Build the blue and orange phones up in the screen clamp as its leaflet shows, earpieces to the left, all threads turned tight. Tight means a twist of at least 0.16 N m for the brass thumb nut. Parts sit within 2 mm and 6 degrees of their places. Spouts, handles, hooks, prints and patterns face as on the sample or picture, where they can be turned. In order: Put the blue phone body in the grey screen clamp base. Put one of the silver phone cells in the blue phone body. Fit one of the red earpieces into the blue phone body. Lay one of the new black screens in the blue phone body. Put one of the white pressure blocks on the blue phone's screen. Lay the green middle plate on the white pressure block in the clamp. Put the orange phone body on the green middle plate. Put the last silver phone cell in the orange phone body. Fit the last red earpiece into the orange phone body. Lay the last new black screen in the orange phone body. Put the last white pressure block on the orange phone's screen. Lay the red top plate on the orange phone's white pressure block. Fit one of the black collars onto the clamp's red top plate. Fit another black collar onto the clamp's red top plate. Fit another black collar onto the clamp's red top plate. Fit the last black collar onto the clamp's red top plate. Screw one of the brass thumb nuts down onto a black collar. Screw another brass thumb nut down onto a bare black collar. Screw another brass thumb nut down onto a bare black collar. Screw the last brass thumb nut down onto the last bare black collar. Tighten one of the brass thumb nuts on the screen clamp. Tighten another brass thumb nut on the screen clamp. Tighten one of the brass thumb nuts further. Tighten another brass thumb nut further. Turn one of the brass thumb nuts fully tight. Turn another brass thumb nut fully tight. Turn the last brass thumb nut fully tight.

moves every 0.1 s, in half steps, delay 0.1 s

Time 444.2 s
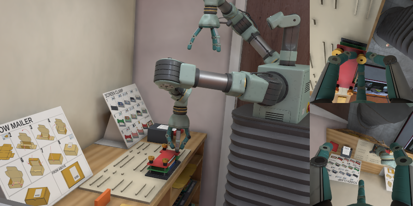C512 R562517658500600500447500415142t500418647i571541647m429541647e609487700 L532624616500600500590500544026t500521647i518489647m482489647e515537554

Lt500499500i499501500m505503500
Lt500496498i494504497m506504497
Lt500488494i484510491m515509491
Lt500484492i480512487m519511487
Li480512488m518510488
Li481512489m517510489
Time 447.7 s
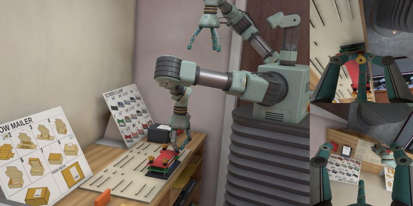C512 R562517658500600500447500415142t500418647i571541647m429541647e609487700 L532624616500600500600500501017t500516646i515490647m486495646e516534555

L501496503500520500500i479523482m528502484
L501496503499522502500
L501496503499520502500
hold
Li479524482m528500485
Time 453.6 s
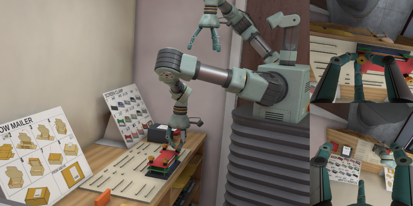C512 R562518658500600500447500415142t500418647i571541647m429541647e609487701 L532624617499600500534500406017t500518646i513491646m502483641e516528559

Lt500481490i481510488m498516498
Lt500483491i484497494m498512499
L496496503t500488494i488495497m493509503
L498494504t500499499i499489503m483502509
L499492502t500512501i514481507m469493512
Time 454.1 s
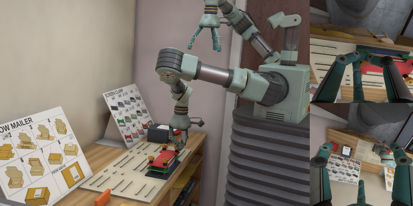C512 R562517658500600500447500415142t500418647i571541647m429541647e609487700 L533624616500600500533500406010t500512645i508509639m512493634e516528558

L497488501t500514502i516481507m467492512
L493486501t500513501i513484505m463490512
L489484499499496502500t500501501i502493502m465492513
L487484498499482502500t500499500i500496500m459489512
L483484498499460502500t500499500m457489512
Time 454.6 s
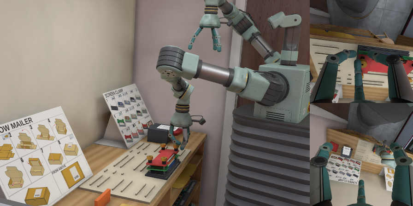C512 R562517658500600500447500415142t500418647i571541647m429541647e609487700 L535621617500600500532500405024t500526646i522490646m500490637e517527558

L479488498500426500500m454489511
L475492496500394500500i501499500m452490510
L472496493500372500500m450490509
L471500490499364502500m446490508
L470502485497360501500m442490508e497522487
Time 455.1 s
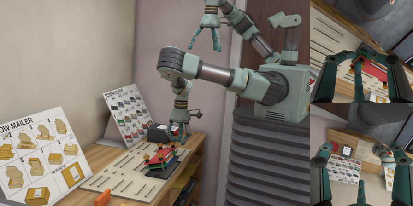C512 R563518659500600499447500415142t500418647i571541647m429541647e609487701 L533618620500600501578501437027t500525646i522488646m496486640e517528557

L470504480498360499500m440489507e498522490
L475504483500362500500m446487504
L483498498502366501500m513503499
L489496508500366500500m534510499
L490496511500366500500m535509498
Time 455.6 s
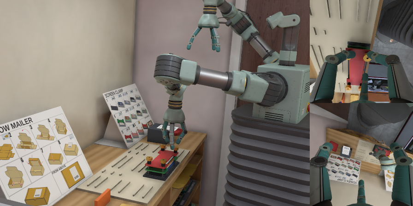C512 R561518657501600500447500415142t500418647i571541647m429541647e609487700 L526618617500600500596500529061t500525646i522488646m438479648e516533553

L490496511500366500500m520504498
L486498506499368502500m510501499
L485500504500368500500
L485500504502368501500
L487500504502368501500
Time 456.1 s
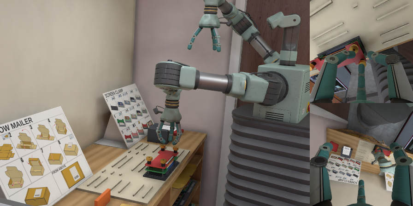C512 R562517658500600500447500415142t500418647i571541647m429541647e609487700 L523618619500600499522501597035t500525646i522488646m477487647e515540552

L487502504499368502500e497524501
L487504507499376502500e497522505
L489506508499388502500
L496516504502422501500
L497520501502456501500
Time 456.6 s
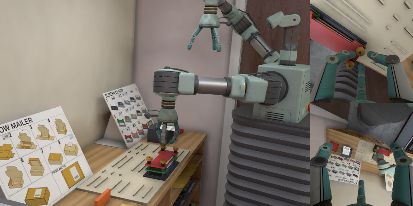C512 R562517658500600500447500415142t500418647i571541647m429541647e609487701 L519619621500600500423500564034t500525646i522488646m479488647e515545552

L500520500
L502512501500496500500t500496500i497502500m504502500
L504506502t500495500i496502500m505503500
Lm505503500
Lt500495500i501500500m505503500
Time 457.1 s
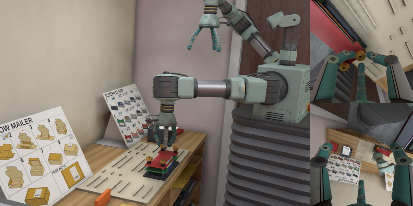C512 R562517658500600500447500415142t500418647i571541647m429541647e609487701 L518624621500600500412500548029t500522647i521488647m481489647e515549552

Lt500495500m505503500
Lt500495500m505503500
Lt500501500m505503500
Lm505503500
Lm505503500
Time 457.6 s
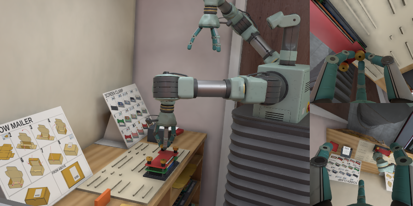C512 R562517658500600500447500415142t500418647i571541647m429541647e609487701 L518624621500600500412500548022t500517647i522487647m488493647e515549552

Lm505503500
Lm506503500
Lt500492497i490506496m510506494
Lt500485493i482510491m516509487
Lt500487494i484509492m515509488
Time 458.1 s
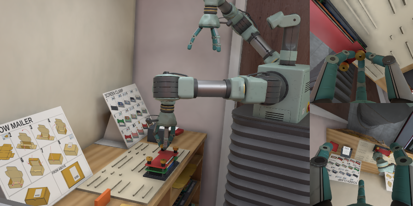C512 R562517658500600500447500415142t500418647i571541647m429541647e609487701 L519624621500600500412500548017t500518646i521488647m494496648e515549552

L501496498t500487494i483510491m516509488
Lt500486493i481513490m518510486
Lt500484492i480514488m520511484
Lt500482490i478516486m523512481
Lm522511482
